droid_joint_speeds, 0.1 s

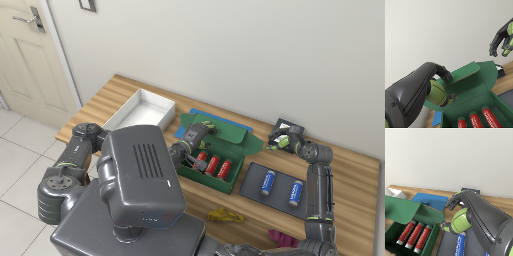R joints 45 42 -26 85 76 -63 33, 601 -216 214, 0 70 -72, 100 -2 -2, 38, tips 16 20 124, 24 73 126, 7 73 125, -10 40 66, -21 39 60. L joints 66 29 -87 118 -11 -75 96, 532 -5 214, 62 -26 -74, -76 2 -64, 36, tips 15 -20 124, 24 -73 125, 6 -69 125, -10 -40 66, -21 -39 59. Torso joints 447. Base. Camera -195 -221 1114, 62 24 -75, 39 -92 2

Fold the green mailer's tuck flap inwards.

[0.00, 0.00, 0.00, 0.01, 0.00, 0.00, 0.01, 0.60, 0.000, 0.000, 0.000, 0.000, 0.000, 0.000, 0.000, 0.000, 0.000, 0.000, 0.000, 0.000, 0.000, 0.000, 0.000, 0.31, 0.40, 0.46, 0.15, 1.28, 0.18, -0.35, 0.61, 0.000, 0.000, 0.000, 0.000, 0.000, 0.000, 0.001, -0.017, 0.005, 0.000, 0.000, 0.000, 0.000, 0.000, 0.000, 0.000, 0.000, 0.000, 0.00]
